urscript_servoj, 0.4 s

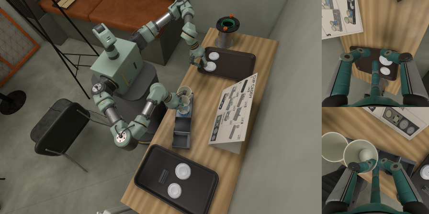R joints 99 35 -84 124 -131 96 -36, 481 -63 192, 40 25 -88, 18 -96 -19, 0, tips 0 -7 146, 5 4 146, -6 4 146. L joints 117 57 -104 124 -124 96 -112, 485 269 208, 41 0 -91, -79 -50 -35, 28, tips 0 22 146, 19 -11 146, -19 -11 146. Torso joints 297. Base. Camera 706 -468 1130, -32 33 -89, 88 45 -15
servoj([1.7265, 0.6021, -1.4743, 2.1605, -2.2860, 1.6701, -0.6265]) # right
rq_move(255) # right
set_thumb([0.000, -0.007, 0.146]) # right
set_index([0.005, 0.004, 0.146]) # right
set_middle([-0.006, 0.004, 0.146]) # right
servoj([2.0478, 0.9982, -1.8071, 2.1619, -2.1583, 1.6731, -1.9571]) # left
rq_move(205) # left
set_thumb([0.000, 0.022, 0.146]) # left
set_index([0.019, -0.011, 0.146]) # left
set_middle([-0.019, -0.011, 0.146]) # left
set_torso([0.297])
set_base([0.000, 0.000, 0.0000])

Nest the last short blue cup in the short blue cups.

servoj([1.7153, 0.5951, -1.4784, 2.1381, -2.2604, 1.6720, -0.6437]) # right
rq_move(252) # right
set_thumb([0.000, 0.006, 0.139]) # right
set_index([-0.009, -0.005, 0.135]) # right
set_middle([0.008, -0.005, 0.136]) # right
set_middle([-0.020, -0.011, 0.146]) # left
set_base([0.000, 0.000, -0.0004])
